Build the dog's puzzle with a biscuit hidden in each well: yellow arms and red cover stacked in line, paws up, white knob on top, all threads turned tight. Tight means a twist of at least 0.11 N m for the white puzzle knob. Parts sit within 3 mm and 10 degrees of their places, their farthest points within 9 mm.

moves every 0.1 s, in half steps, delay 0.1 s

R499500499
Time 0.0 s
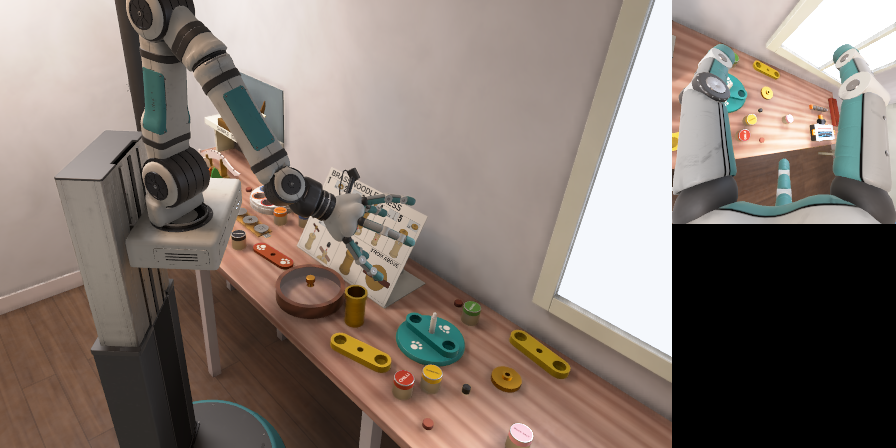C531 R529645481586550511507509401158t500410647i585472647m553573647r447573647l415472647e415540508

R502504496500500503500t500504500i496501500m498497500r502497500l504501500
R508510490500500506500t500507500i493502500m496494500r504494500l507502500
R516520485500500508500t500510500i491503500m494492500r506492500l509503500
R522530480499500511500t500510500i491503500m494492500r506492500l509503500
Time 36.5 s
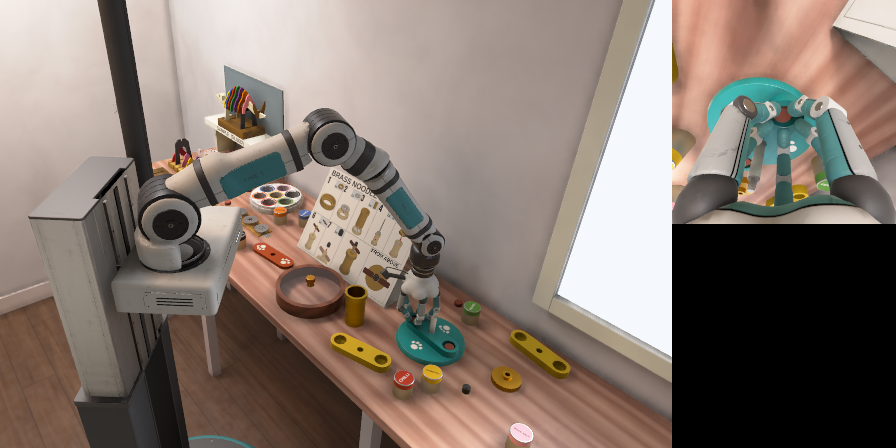C531 R560735522500600500594500533029t500478647i521493646m513518647r486519647l478493647e495597499

R499486499
R499476499m502503500l497499500
R499480499
R496490498
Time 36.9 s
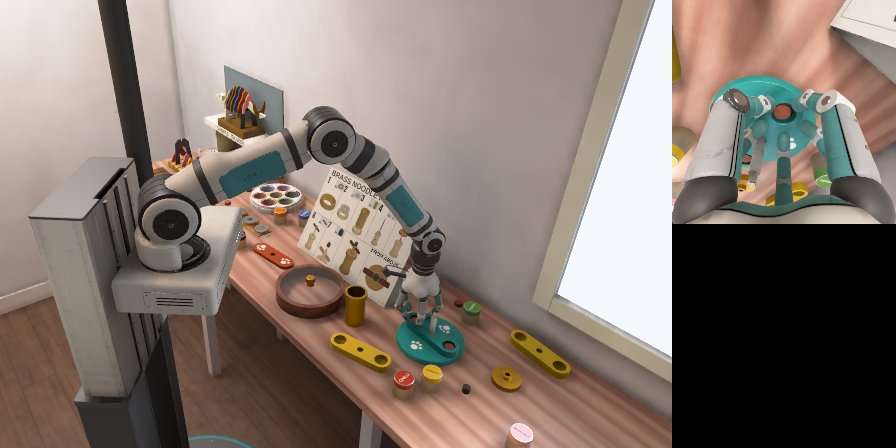C531 R560732522500600501594500533042t500470647i528491646m517523647r483524647l472491647e494595499

R497496497499500501500
R499496499
hold
hold
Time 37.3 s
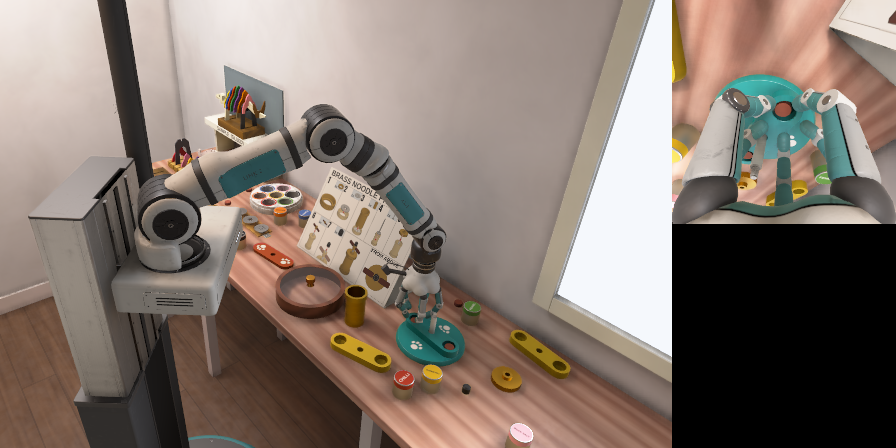C531 R560732522499600500594501533043t500470647i528491646m517524647r482524647l472491647e494595499

R497482497
R499468499
R503454497
R509452495
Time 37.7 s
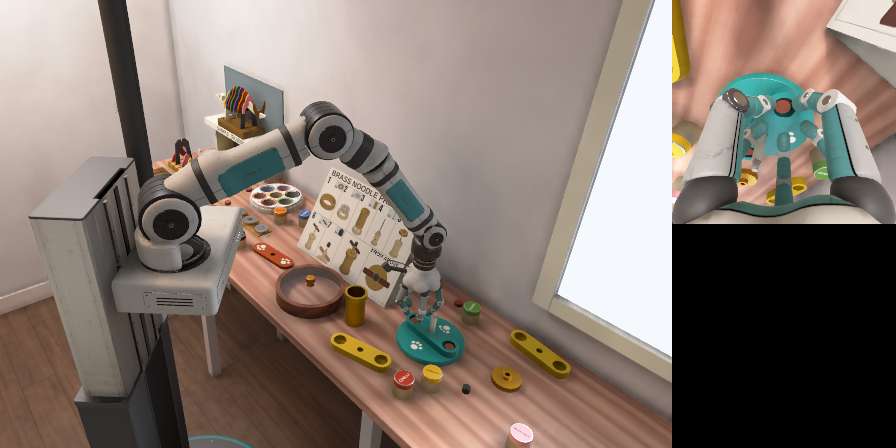C531 R560728522500600500594500533043t500470647i528491646m517524647r482524647l472491647e492591499

R526458490
R540474485
R539488484
R527496489
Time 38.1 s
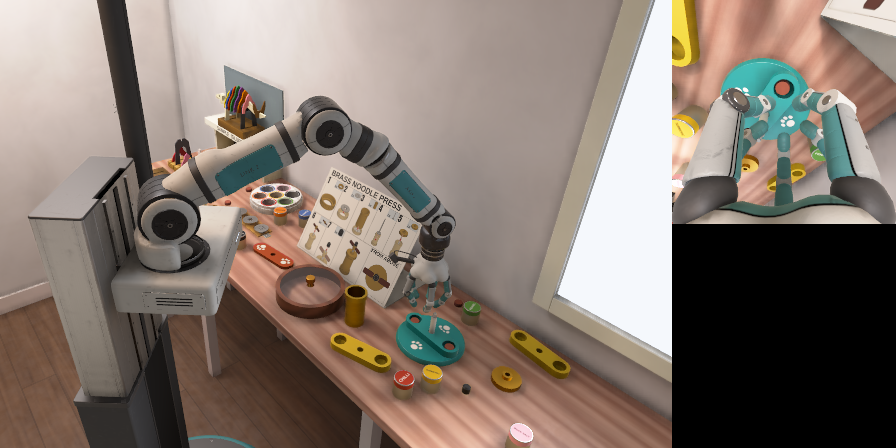C531 R566721521500600500594500533043t500470647i528491646m517524647r482524647l472491647e493591497

R513498494
R503498497500500497500
hold
Rl498500501
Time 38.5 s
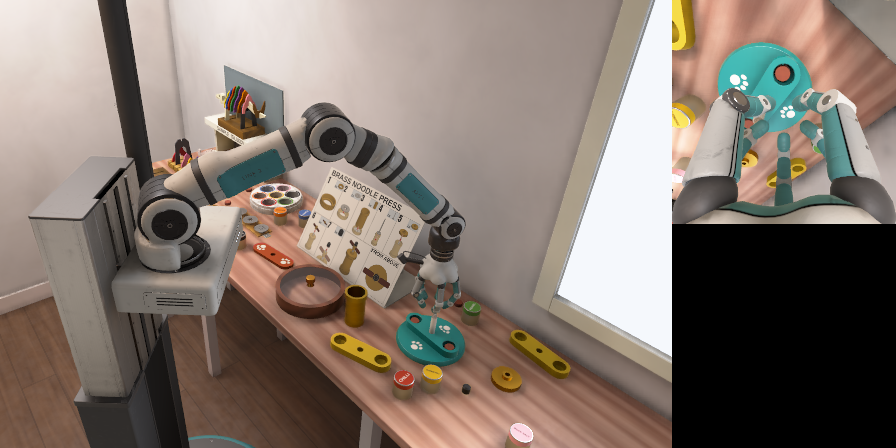C531 R570720519500600500594500533043t500470647i528491646m517524647r482524647l473491646e494593496

Rl498500501
Rl497500501
hold
hold
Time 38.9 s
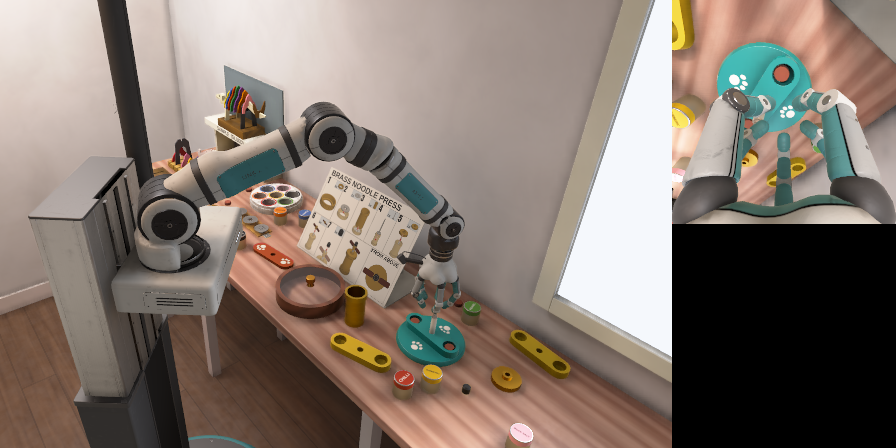C531 R570720519500600500594500533043t500470647i528491646m517524647r482524647l473491646e494593496

Rl497499501
Rt500499500i502500501m501501500r499501500l498499501
Rt500488504i516495505m507510504r493510504l482494505
Rt500468506i546485504m519526506r481526506l455485504
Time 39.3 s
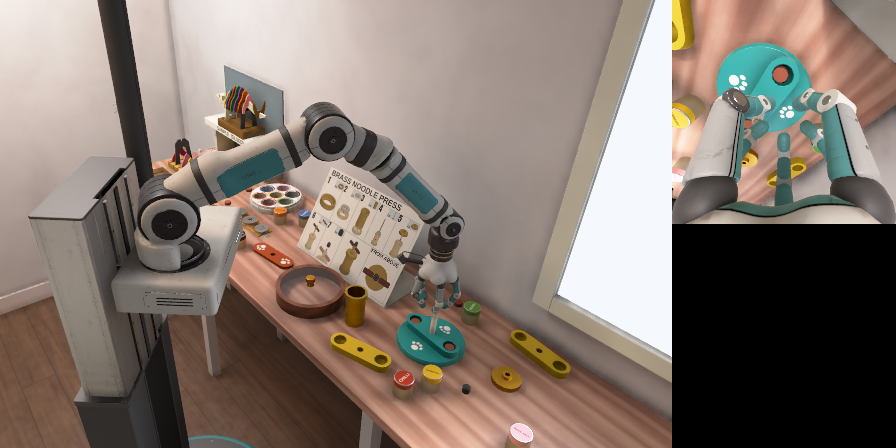C531 R570720519500600500594500533045t500469647i529490647m518524647r482524647l472491647e494593496

Rt500451501i567478492m526537502r471540501l431477494
R497502494t500454496i565479480m527538496r473538496l426476482
Rt500471494i542486479m519527494r481526494l447483478
Rt500487496i520493486l471490482
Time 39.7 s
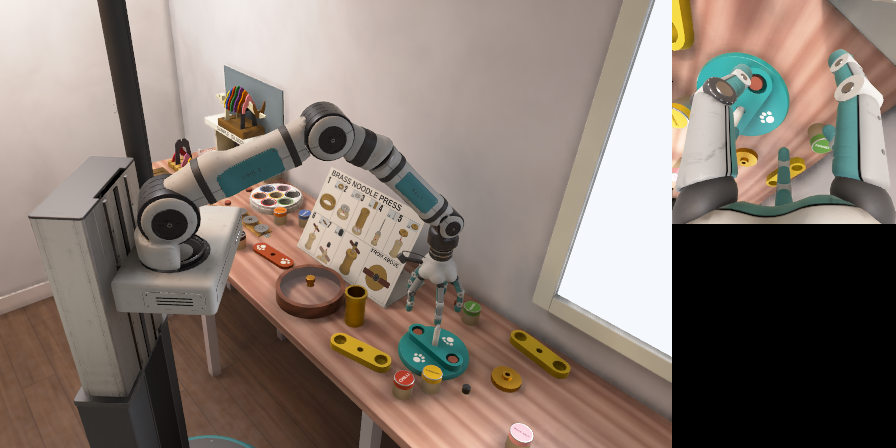C531 R570720520500600500594500533132t500423650i591470645m542558651r456560651l417473648e494593496

Ri509497492l485495489
Rl494498495
hold
hold
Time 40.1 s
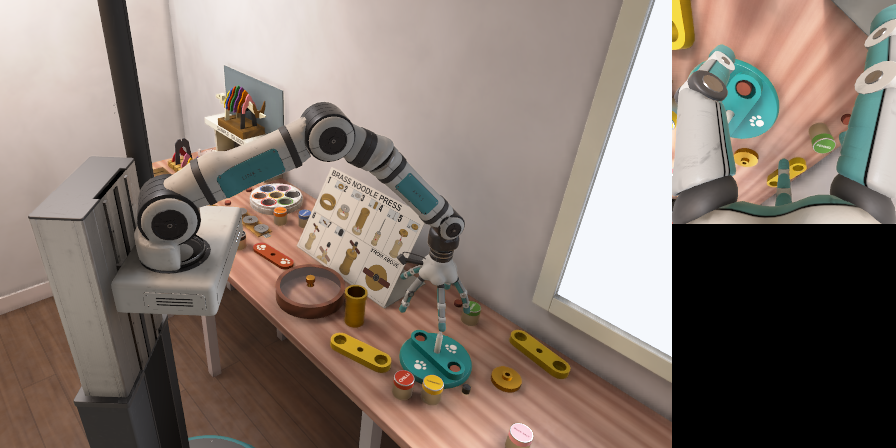C531 R570720519500600500594500533158t500410646i612463630m552573647r447572647l387463629e494593496

R499482499t500505500m499498500r501498500
R499468499t500509500m497495500r504495500
R499462499t500511500m495493500r505493500
R497464497t500511500m494492500r506492499
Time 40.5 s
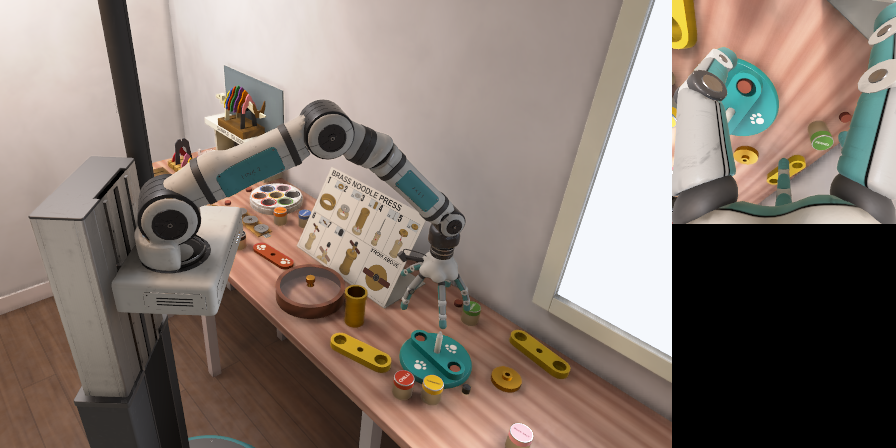C531 R570716519500600500594500533153t500417647i612463629m550569647r450569647l387463629e492590496

R496462498503500492500t500508500m494492499r506492499
R496456498507498483500t500506500m494491500r506492500
R493452498508496474500t500504500m494491500r506492500
R494452497509496468500t500505500m494491500r507491500
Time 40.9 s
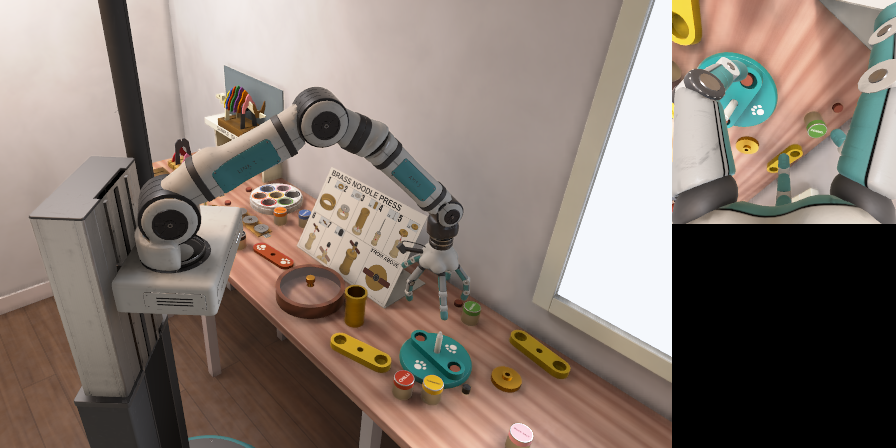C531 R570708520509600503594491534129t500428647i612463629m543559647r457559647l387463629e487580494

R494454500509496465500t500506500m493491500r507491500
R493454501509496465500t500507500m493491500r507491500
R491454502509496465500t500507500m493491500r507491500
R491456505512496465500t500508500m493490500r507490500
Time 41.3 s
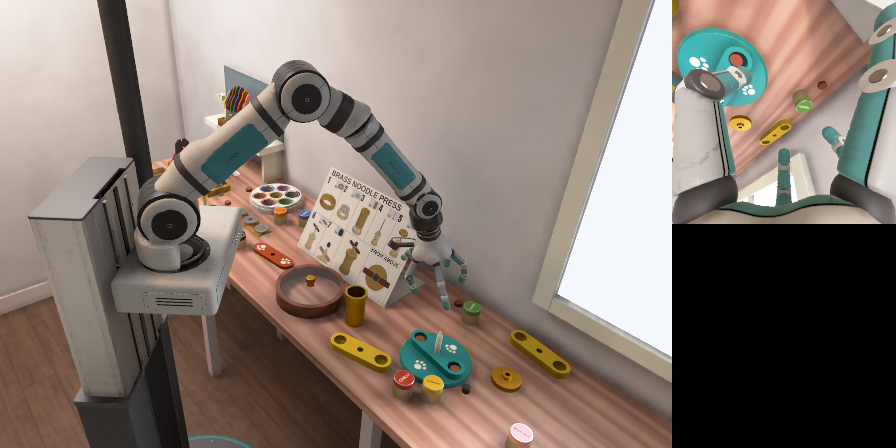C531 R570699520533594510587465535106t500435647i612463629m535548647r465548647l387463629e477567492

R490466509512494465500t500508500m493490500r507490500
R486478515510496467500t500508500m493491500r507491500
R486490515509496471500t500508500m497496500r503496500
R489496512508498476500t500509500m497496500r503496500
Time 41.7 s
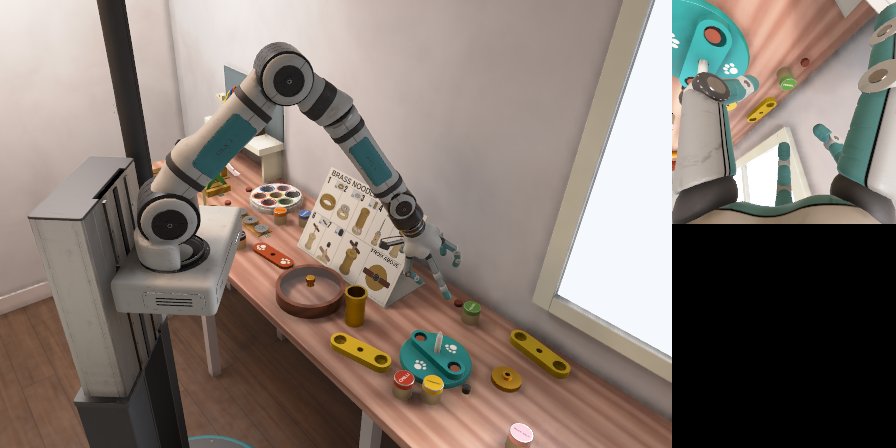C531 R568693523553583517576445535084t500444647i612463629m528538647r472538647l387463629e473563491

Rt500510500
R496498501502500496500t500501500
Rt500501499i498501502m499498499r501498499l502501502
Rt500503500i501500500m500500499r500499500l501500500
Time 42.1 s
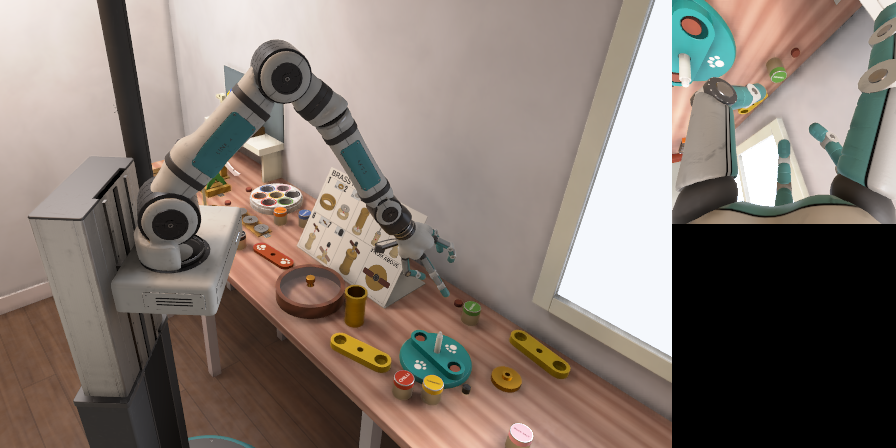C531 R568692525561576520569436533072t500453647i612463629m525534647r475535647l387463629e472562492

R497498497t500502500i500500501m499499500r501499500
Rt500501500i498501502l501500501 B504497500
Rt500501500i499500500m500501501r500501500l498500499 B510492500
Rm500499500r500500499 B518486500
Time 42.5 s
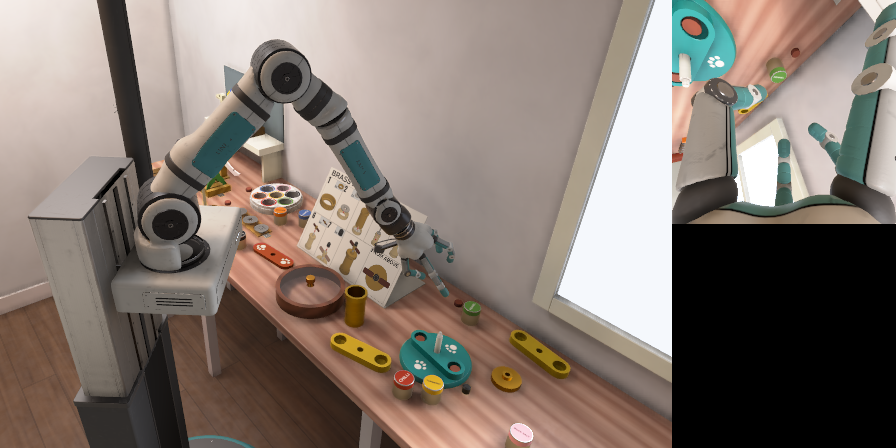C531 R568692524561576520569436533069t500454647i612464630m524533646r476533647l388464630e472562491

Rt500502500i502499498r500499500l501501501 B525480500
Rt500502500i504499496m501501500r499501500l500499500 B531474500
Rt500502500i502499498l500500499 B537469500
Ri503499498r499501500 B541466500
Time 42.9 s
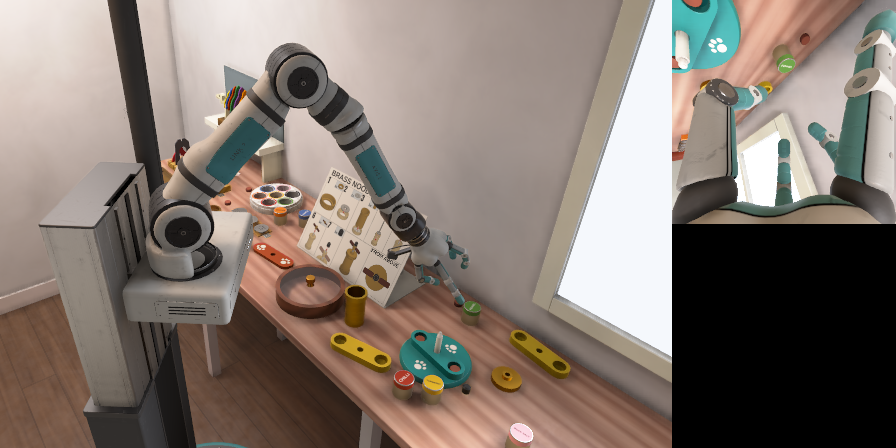C531 R579692515561576520569436533068t500457646i609465633m525533647r476534646l388464630e486562480

Rl499500499 B545463500
Ri504499496 B548460500
B551459500
B552458500
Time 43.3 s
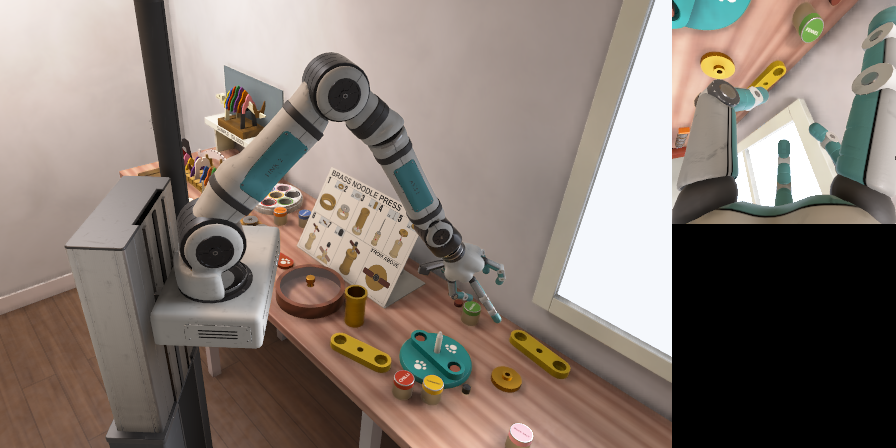C531 R596692501561576520569436533069t500458646i610464631m525534647r475534646l387463629e501562468

B551458500
B550459500
B547461500
B544464500
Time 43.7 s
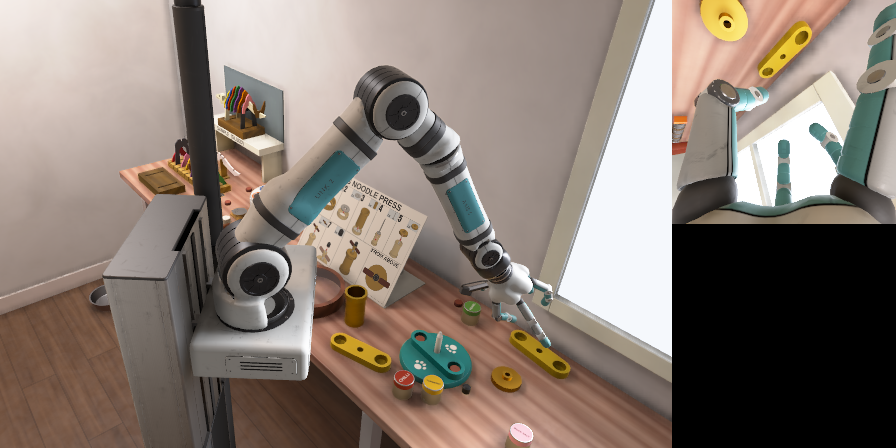C531 R618692482561577520569436533069t500458646i612463629m525534647r475534646l387463629e522562450

B539468500
B535472500
B529476500
B522482500
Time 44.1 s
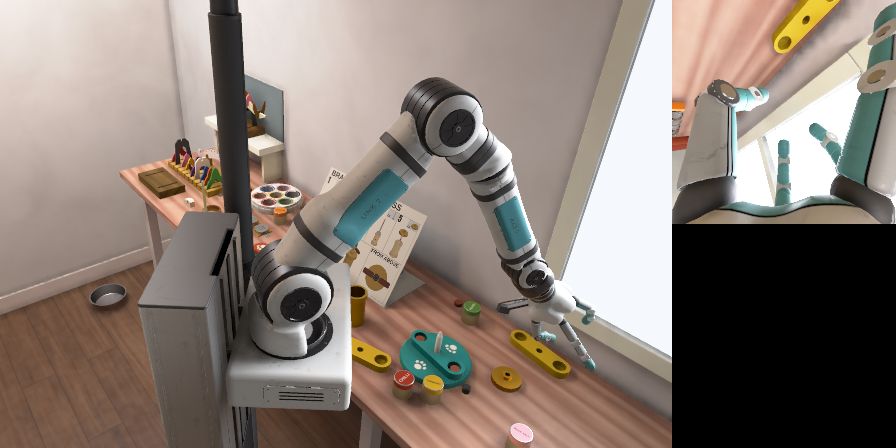C531 R637692467561577521569436533069t500458646i612463629m525534647r475534646l387463629e542562433

B514488500
B507494500
hold
hold
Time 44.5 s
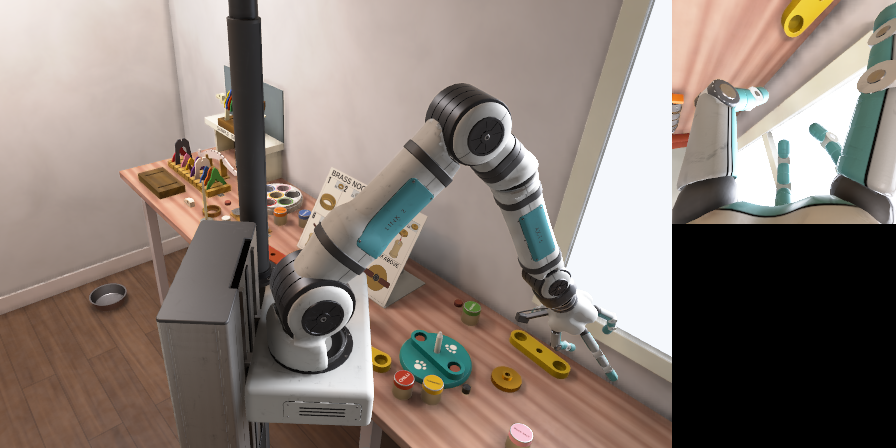C531 R642692462561577521569436533069t500458646i612463629m525534647r475534646l387463629e546562430

hold
hold
hold
hold
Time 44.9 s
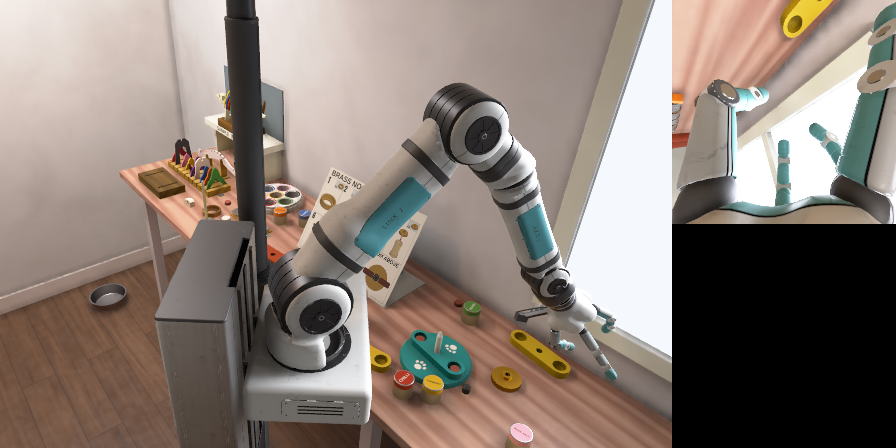C531 R642692463561577520569436533069t500458646i612463629m525534647r475534646l387463629e546562430

hold
R497498500
R495506507497498508500
R491518517493496517500
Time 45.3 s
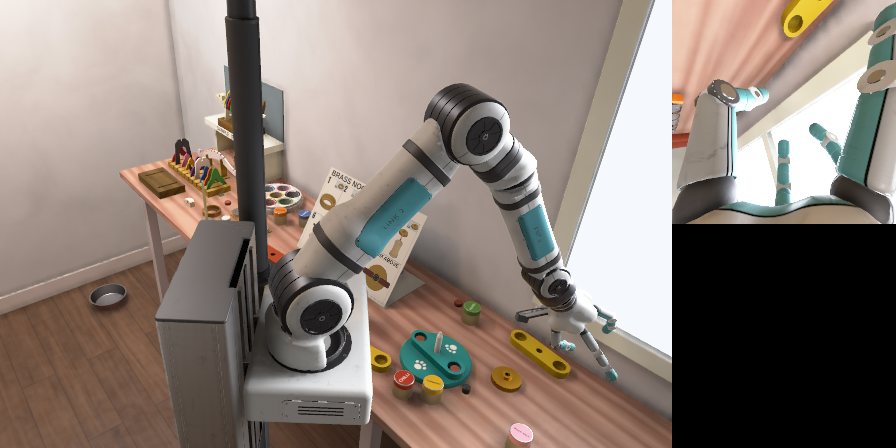C531 R642693463559578520570438534069t500458646i612463629m525534647r475534646l387463629e547562430

R484530530492492526500
R478542541488492532500
R473556554487492533500
R468566564487490533500
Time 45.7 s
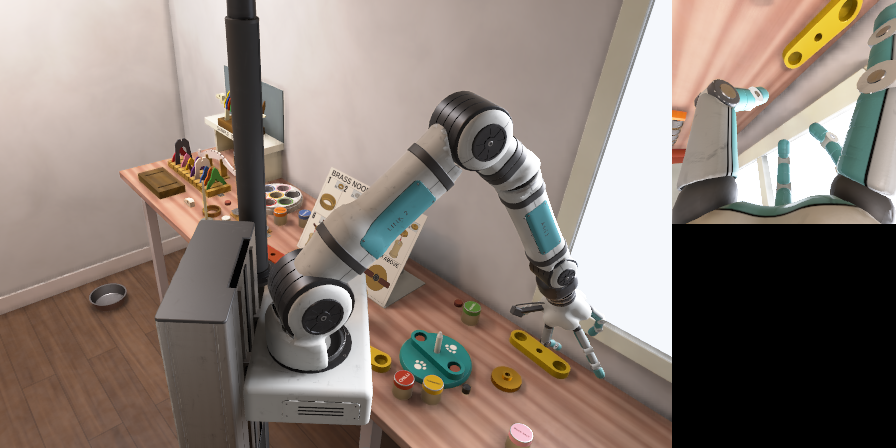C531 R638701470543589517579454541069t500458646i612463629m525534647r475534646l387463629e549566434

R465570566487490533500
R467568565487490533500
R470562559486490532500
R473554551484492530500
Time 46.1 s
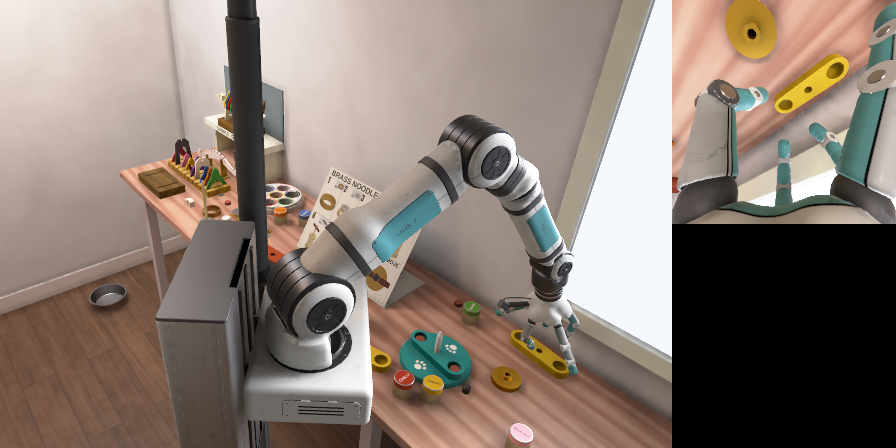C531 R631716484519598509584479551069t500458646i612463629m525534647r475534646l387463629e556579444

R480540540486492526500
R486526526489494521500
R492512512495496512500
hold
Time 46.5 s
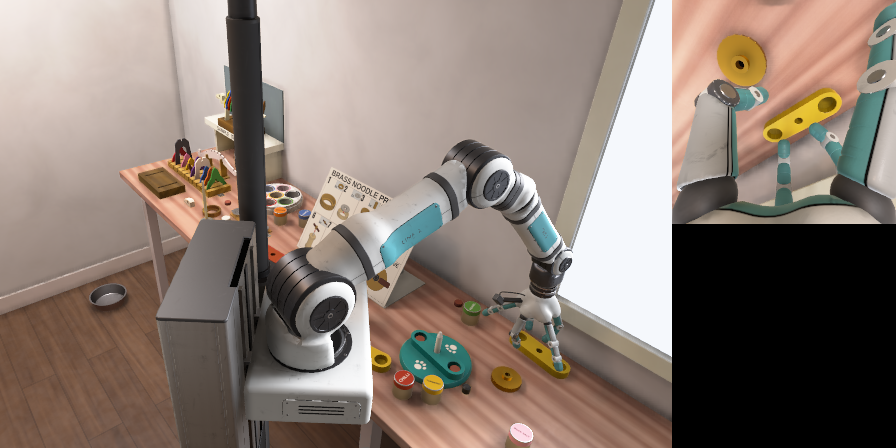C531 R627725492500600500583500556069t500458646i612463629m525534647r475534646l387463629e561594453

R497498497
R497498497
hold
hold
R507516499496500504500
